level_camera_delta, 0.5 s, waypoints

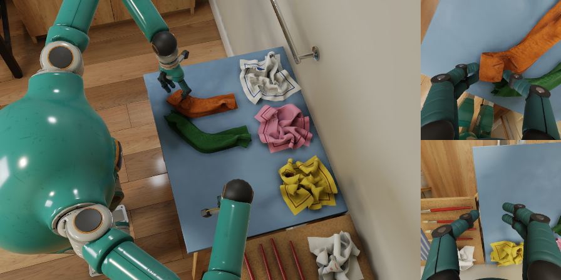R 115 1299 338, -1 100 0, -27 0 96, 40, tips 0 -29 145, 12 28 147, -12 28 147. L -44 1373 790, 14 98 -11, 76 -18 -62, 42, tips 0 30 145, 12 -29 146, -12 -29 147. Base. Camera 2180, 4 91 41, 100 -5 0

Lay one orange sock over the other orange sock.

R500500500500500500501t500499500i500501500m500500500 L499527501501500502500t500500500i500500500m500500500
